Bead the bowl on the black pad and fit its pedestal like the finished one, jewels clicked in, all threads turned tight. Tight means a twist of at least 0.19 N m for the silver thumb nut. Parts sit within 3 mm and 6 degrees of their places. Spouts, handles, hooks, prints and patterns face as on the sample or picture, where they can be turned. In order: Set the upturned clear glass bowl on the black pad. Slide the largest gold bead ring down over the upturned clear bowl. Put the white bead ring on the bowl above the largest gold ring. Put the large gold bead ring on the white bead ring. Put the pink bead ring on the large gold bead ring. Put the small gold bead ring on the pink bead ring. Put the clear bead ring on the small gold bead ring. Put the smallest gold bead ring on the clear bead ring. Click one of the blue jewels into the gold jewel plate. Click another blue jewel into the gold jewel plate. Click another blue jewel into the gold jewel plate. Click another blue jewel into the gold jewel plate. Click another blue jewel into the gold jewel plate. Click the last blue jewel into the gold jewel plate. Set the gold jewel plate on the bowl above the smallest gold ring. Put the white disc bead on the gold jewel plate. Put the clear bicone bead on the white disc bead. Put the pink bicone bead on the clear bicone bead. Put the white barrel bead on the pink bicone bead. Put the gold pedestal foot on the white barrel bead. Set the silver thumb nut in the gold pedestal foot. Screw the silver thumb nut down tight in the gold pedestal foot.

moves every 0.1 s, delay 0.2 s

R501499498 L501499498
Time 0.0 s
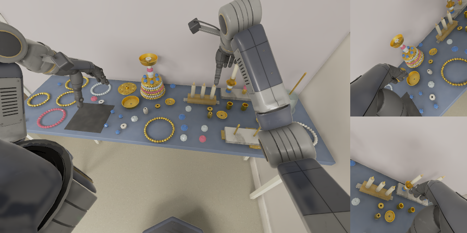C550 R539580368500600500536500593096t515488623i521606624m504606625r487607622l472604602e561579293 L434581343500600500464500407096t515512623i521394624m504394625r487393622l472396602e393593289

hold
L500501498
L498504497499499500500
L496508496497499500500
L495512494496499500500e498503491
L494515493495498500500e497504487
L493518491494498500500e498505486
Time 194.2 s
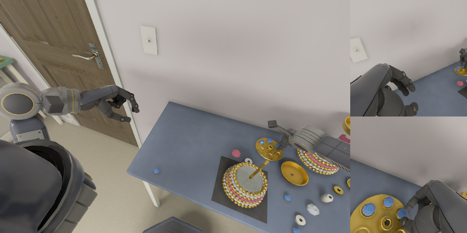C550 R615652334500600500566500575000t514542621i518550622m506545563r490543556l478542551e622566247 L465587326557582496450530419019t515470624i524436625m506436625r490460566l479460559e414622274

R500508499t503497504i499506504m500499511r500497510l501497509
Rt503498504i499505504
R500501498t503499503i499503503e500496502
R500494498t503501501i500499501
R501490499t503515495i502487495m500500499r500501499l500501499
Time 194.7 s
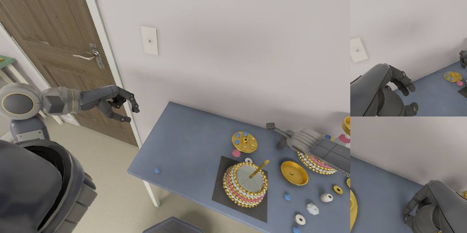C550 R615654335500600501566499575000t512542623i517551624m506544572r490540564l479539558e622568248 L465587326557582496450531419019t515470624i524436625m506436625r490460566l479460559e415622274

R500487499t505529486i506472485m500500497r500500497l501500497
R499490498t506538479i507464477l501500497
Ri507466478m500500497r500500497l501500497
Rt509535480i507467479m500500497r500500497l501500497
Rt511526484i505478484m500500497r500500497
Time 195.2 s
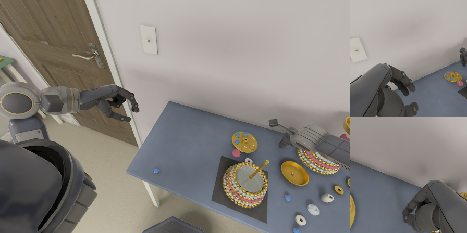C550 R615649334500600500566500575000t511544623i517550625m506544571r490540564l479539558e622564246 L465586326557582496450530419019t515470624i524436625m506436625r490460566l479460559e414622274

R497499502t510521488i503486490m500500498l500500498
R486497508500503500500t508506497i501500498m500499500r500500501l500500501
R475496516500505500500t505482505i497522506m500499501r500500502l500500503
R466496524500506500500t503470507i496534507m500498505r500501505e483505535
R461495528500507499500t503471506i497532507e477502542
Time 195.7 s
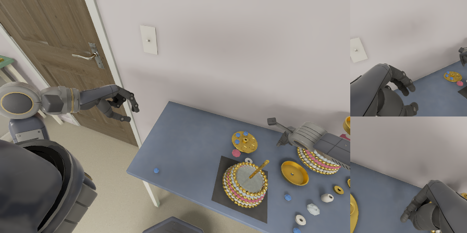C550 R612649336500600500567500574000t509555618i520536618m506546569r490540560l479539555e621565249 L465586326557582496450530419019t515470624i524436625m506436625r490460566l479460559e414622274

R459494529500508499500l500500502e472504543
R463494527500508500500t503491501r500500502e472505537
R471495520500506500500e476504528
R480497512500504500500t502499500i499501501l500500501e483502518 L500499498
R491498505i499500501e491502509
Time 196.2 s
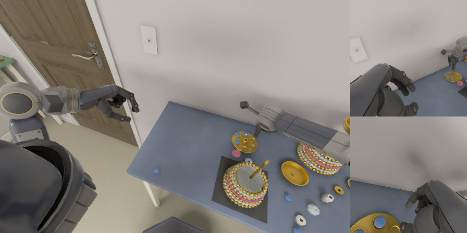C550 R592646351500600500577500564017t512525625i516569624m506544574r490540566l479539559e609567269 L465586326557582496450530419019t515470624i524436625m506436625r490460566l479460559e414622274

R498499501t501500500
Rt501501500i499499500
hold
hold
R500501499
